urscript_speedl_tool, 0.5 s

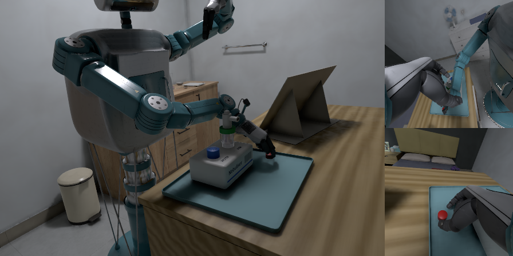R 235 375 821, 47 86 20, 38 1 -92, 24, tips 15 20 124, 15 74 125, 6 44 74. L 50 -30 967, -26 97 4, 15 0 99, 41, tips 15 -8 125, 15 -86 126, 6 -43 74. Base. Camera 406, -3 31 95, 100 8 0

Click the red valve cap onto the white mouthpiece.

speedl(in_tool([0.001, 0.000, 0.023, 0.00, 0.00, 0.00]), a=5) # right
rq_move(196) # right
set_thumb([0.000, 0.004, 0.000]) # right
set_index([0.000, -0.007, 0.000]) # right
set_middle([0.000, 0.000, 0.000]) # right
speedl(in_tool([0.000, 0.000, 0.000, 0.00, 0.00, 0.00]), a=5) # left
rq_move(144) # left
set_thumb([0.000, 0.000, 0.000]) # left
set_index([0.000, 0.000, 0.000]) # left
set_middle([0.000, 0.000, 0.000]) # left
set_base([0.000, 0.000, 0.000])
